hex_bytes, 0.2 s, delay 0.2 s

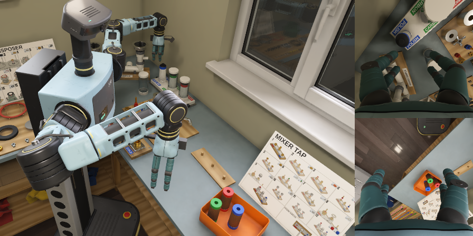R 16 659 583, 0 100 0, 18 0 98, 112, tips 19 -66 131, 19 66 131, -19 66 131, -19 -66 131. L -50 836 1622, 0 100 1, -13 1 -99, 61, tips 18 38 131, 19 -39 131, -19 -39 131, -19 39 131. Base. Camera 1061, 5 63 78, 100 -8 0

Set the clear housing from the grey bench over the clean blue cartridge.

8057FD7FF8008008000008008008008008008008008008008008008006AF8829437FE804543721800800800800800800800800800800800800800800800
